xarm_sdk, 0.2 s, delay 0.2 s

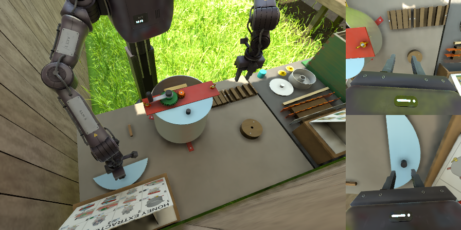R 538 -403 87, 0 -15 -99, 100 0 0, 41. L 487 308 324, 0 0 -100, 34 94 0, 43. Base. Camera 851 -262 945, -47 24 -85, 48 88 -1
right.set_servo_cartesian([538.1, -403.0, 86.8, 179.8, 8.4, 89.8])
right.set_gripper_position(319)
left.set_servo_cartesian([486.6, 308.4, 324.5, -179.9, 0.0, 160.2])
left.set_gripper_position(330)
base.move(0.0, 0.0, 0.0)

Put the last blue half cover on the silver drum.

right.set_servo_cartesian([540.6, -403.9, 82.9, 180.2, 4.8, 61.8])
left.set_servo_cartesian([486.7, 308.4, 324.4, -179.9, 0.0, 160.2])
base.move(0.1, 0.2, 0.0)
